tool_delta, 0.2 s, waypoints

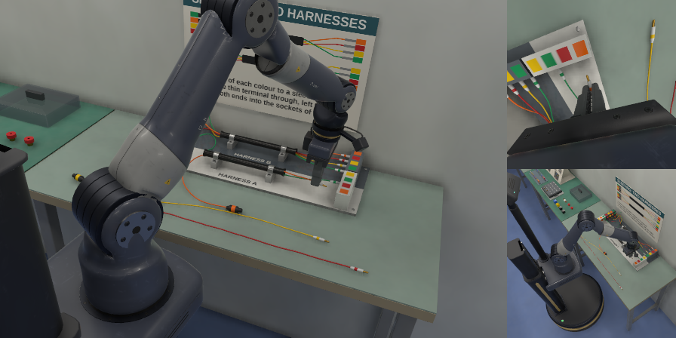R 185 628 915, -4 100 2, -37 1 -93, 5. Base. Camera 691, 3 55 83, 100 -6 0

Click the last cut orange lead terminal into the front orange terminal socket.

R516506514499506498495 B500500500
